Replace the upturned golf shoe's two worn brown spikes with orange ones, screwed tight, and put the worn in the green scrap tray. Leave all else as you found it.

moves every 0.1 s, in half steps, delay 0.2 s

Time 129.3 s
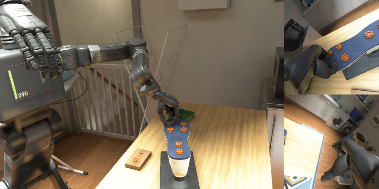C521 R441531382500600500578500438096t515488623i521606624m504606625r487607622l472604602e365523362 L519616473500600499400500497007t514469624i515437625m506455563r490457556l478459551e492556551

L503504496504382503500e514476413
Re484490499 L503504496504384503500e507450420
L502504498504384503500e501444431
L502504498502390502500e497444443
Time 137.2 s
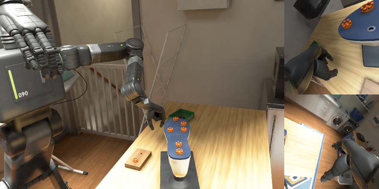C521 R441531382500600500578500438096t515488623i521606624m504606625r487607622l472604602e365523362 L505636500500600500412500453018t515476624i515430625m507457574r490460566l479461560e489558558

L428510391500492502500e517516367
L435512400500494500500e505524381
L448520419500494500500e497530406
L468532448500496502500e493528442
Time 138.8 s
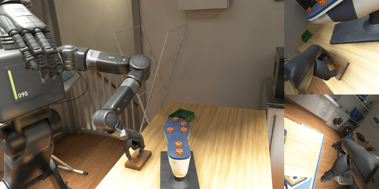C521 R441531382500600500578500438096t515488623i521606624m504606625r487607622l472604602e365523362 L482650466500600500417500444017t515475624i515431625m507457574r490460566l479461560e495571512

Lt500496499i500503499m500500499l500500499
Lt500502501i500500501m500500501r500500501l500500501
Lt500498500i500502500l501500500
Lt501493499i501507499m500500498r500500498l501500498
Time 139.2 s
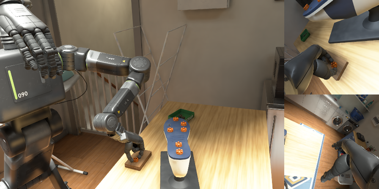C521 R441531382500600500578500438096t515488623i521606624m504606625r487607622l472604602e365523362 L482652466500600500417500444011t515471624i515434625m506457574r490460565l479461559e495572512

Lt501487497i502512497m500500497r500500497
Lm500500497r500500497l500500497
Lt501488497m500500497r500500497l500500497
Li501511497m500500497r500500497
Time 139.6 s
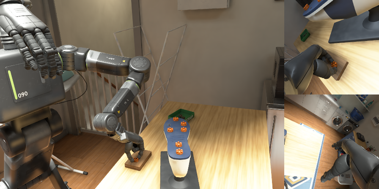C521 R441531382500600500578500438096t515488623i521606624m504606625r487607622l472604602e365523362 L482652466500600500417500444007t515469624i516437625m507457572r490460564l479461558e495572512

Lm500500497r500500497l501499498
Lm500500497r500500497l501499498
Le503484496
L500506498m500500497r500499497l500500498e503462478
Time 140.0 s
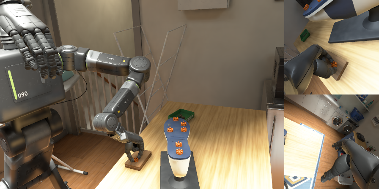C521 R441531382500600500578500438096t515488623i521606624m504606625r487607622l472604602e365523362 L482652466500600500417500444007t515468624i515437625m507457568r490460560l479460555e495572512

Le503444466
Le500440462
Lm500499498r499499499l500499499e496438459
Le491438454
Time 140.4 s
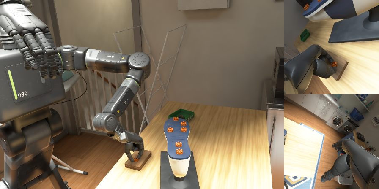C521 R441531382500600500578500438096t515488623i521606624m504606625r487607622l472604602e365523362 L482652466500600500417500445007t515468624i515437625m507456565r491459557l479460552e495566508

Le488436451
L502494498r500498499l500499499
L502476498
L504452499500494500500
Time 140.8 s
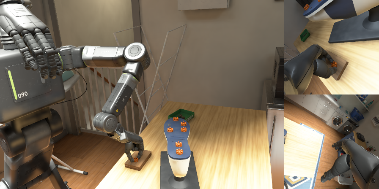C521 R441531382500600500578500438096t515488623i521606624m504606625r487607622l472604602e365523362 L482652466500600500417500444007t515468624i515437625m507456563r490458556l479459551e493554498

L504432499500488500500
L506416499502476500500e501438529
L511400498502466500500e497432530
L516400499500460500500e496434536
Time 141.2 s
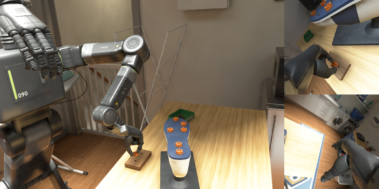C521 R441531382500600500578500438096t515488623i521606624m504606625r487607622l472604602e365523362 L482642466500600499419500441007t515468624i515437625m507455563r490457556l478458550e494546500

L520410499500460500500e494436536
L522424502502462502500e474406512
L538422504502456502500e461388506
L560416508502446500500e469410527
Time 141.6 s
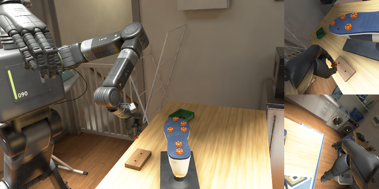C521 R441531382500600500578500438096t515488623i521606624m504606625r487607622l472604602e365523362 L484622466500600499437500423007t515468624i515437625m507455563r490457556l478458550e493535505

L585432514500442500500e491458545
L604464519500444500500e505492543
L610490520500452500500
L605502517502462500500
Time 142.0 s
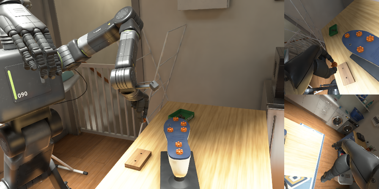C521 R441531382500600500578500438096t515488623i521606624m504606625r487607622l472604602e365523362 L495606468500600500468500405007t515468624i515437625m507455563r490457556l478458550e488520508

L583512513502472500500
L558520507500482498500
L532520503500490498500
L516512501
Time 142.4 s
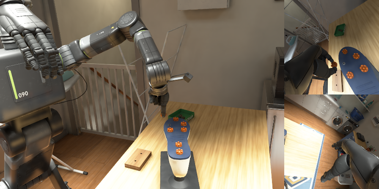C521 R441531382500600500578500438096t515488623i521606624m504606625r487607622l472604602e365523362 L515605473499600500496500400007t515468624i515437625m507455563r490457556l478458550e491526508

hold
hold
hold
hold
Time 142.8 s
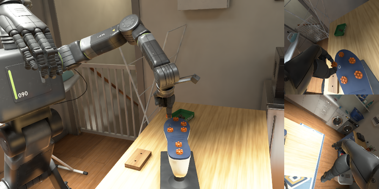C521 R441531382500600500578500438096t515488623i521606624m504606625r487607622l472604602e365523362 L519607474500600500500500400007t515468624i515437625m507455563r490457556l478458550e491528508

hold
L505502495
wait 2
L505506497
L505518497
L503532494e508512526
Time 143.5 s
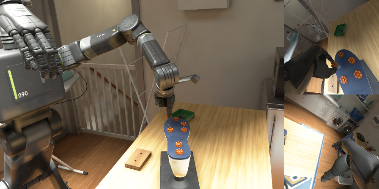C521 R441531382500600500578500438096t515488623i521606624m504606625r487607622l472604602e365523362 L519607473500600500500500400007t515468624i515437625m507455563r490457556l478458550e491528508

L503540494e510518526
L505538497
L505528497
L503518496
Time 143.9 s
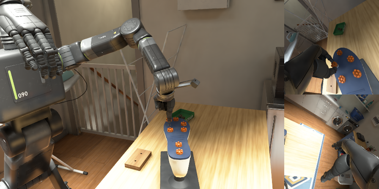C521 R441531382500600500578500438096t515488623i521606624m504606625r487607622l472604602e365523362 L519612473500600500500500400007t515468624i515437625m507455563r490457556l478458550e493533508

L505510497t500489497
hold
hold
hold
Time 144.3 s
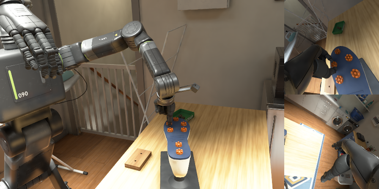C521 R441531382500600500578500438096t515488623i521606624m504606625r487607622l472604602e365523362 L519615473500600500500500400007t515468624i515437625m507455563r490457556l478458550e493535507

L505506497500514500500
L504506499500534500500e504486541
L504508499500560500500e507490560
L504508499500582500500e510500579
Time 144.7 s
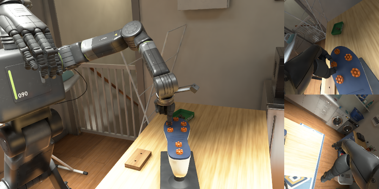C521 R441531382500600500578500438096t515488623i521606624m504606625r487607622l472604602e365523362 L519615473500600500494500400007t515468624i515437625m507455563r490457556l478458550e493534508

L504506499500600500500e509504595
L504508499500606500500e507514608
L505508497500612500500e501520620
L505506497500612500500e493522629
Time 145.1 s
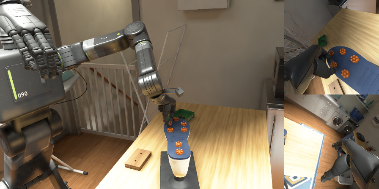C521 R441531382500600500578500438096t515488623i521606624m504606625r487607622l472604602e365523362 L519615473500600500440500420007t515468624i515437625m507455563r490457556l478458550e495536518

L505506497500612500500e484530635
L504506499500612500500
L504506499500614500500
L503506496500614500500
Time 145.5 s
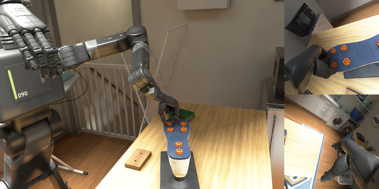C521 R441531382500600500578500438096t515488623i521606624m504606625r487607622l472604602e365523362 L519616473500600500401500485007t514469624i515438625m507456563r490457556l478458550e495541538

L503506496498602500500
L502506498498594500500e460512585
L502506498500586500500
L503508496500578500500
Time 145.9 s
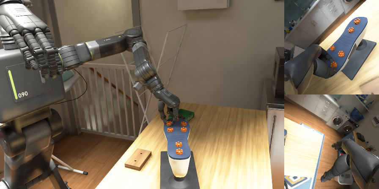C521 R441531383500600500578500438096t515488623i521606624m504606625r487607622l472604602e365523362 L519616473500600500417500556007t515469624i515438625m507456563r490457556l478458550e489545557

L503508496500570502500
L504506499500568502500e485520530
L504506499500570500500e490534525
L504506499500572500500e493540521
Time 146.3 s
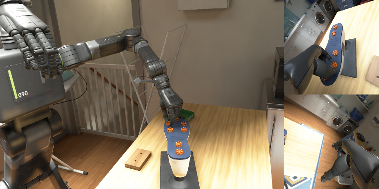C521 R441531382500600500578500438096t515488623i521606624m504606625r487607622l472604602e365523362 L519616473500600501457499590007t515469624i515438625m507456563r490457556l478458550e487545562

Re486494500 L504506499500576500500e499542508
Re484494499 L505506497500588502500e506540489
L502506498500596502500t500490497i501507498
L503506496500584502500t500496499i500503499
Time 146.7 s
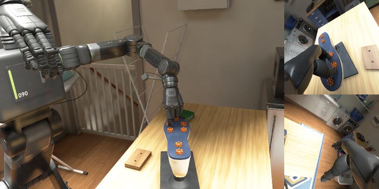C521 R441531382500600500578500438096t515488623i521606624m504606625r487607622l472604602e365523362 L519616473501600501507499600007t515469624i515438625m507456563r490457556l478458550e488552560

L503506496500562502500t500501500i500499500
L503504496500522500500t500501500
L502504498500484500500t499502500i500498500
L502502498500446500500t499502500i500498500
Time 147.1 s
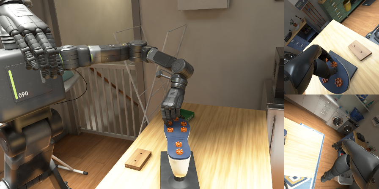C521 R441531382500600500578500438096t515488623i521606624m504606625r487607622l472604602e365523362 L519616473500600500555500584009t516470624i515437625m507456563r490457556l478458550e493557550

L502502498500422500500t500502500i500497500
L502500498500414500500e462480583
L503500496500416500500t500501500i500499500
L503502494500420500500t500502500m500501503r500502502l500501502
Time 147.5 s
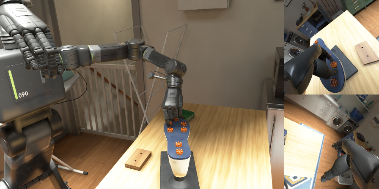C521 R441531383500600500578500438096t515488623i521606624m504606625r487607622l472604602e365523362 L519616474500600500518500598013t515473624i515434625m507456563r490457556l478458550e490557557

L503502496500424500500t500501500m500501507r500501504l500501503
L503502496500424500500m500502507r500502507l501502506
L503502496500424500500m500500506l500501503
L503502496500420500500i500499501m499499505r500500504
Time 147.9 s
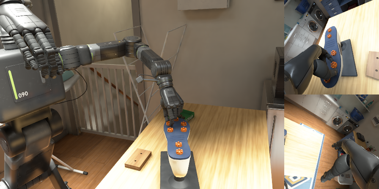C521 R441531382500600500578500438096t515488623i521606624m504606625r487607622l472604602e365523362 L519616474500600501463499593014t515474624i515433625m507457568r490458559l478459553e486554564

L505502497498416500500r500500502l500500502
L505502497500408500500r500500502
L505502497500398500500m500500501
L505502495500392498500r500500502l500500502e528494440
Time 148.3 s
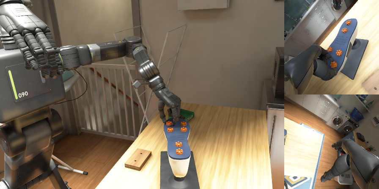C521 R441531382500600500578500438096t515488623i521606624m504606625r487607622l472604602e365523362 L519616474500600500419500559015t515474624i515432626m506456573r490459564l478460557e487554563

L505504497502388500500r500501501
L505502497502388500500l501500501
L502504498504388501500
Re484492499 L500504498504388501500l501501501e515496419
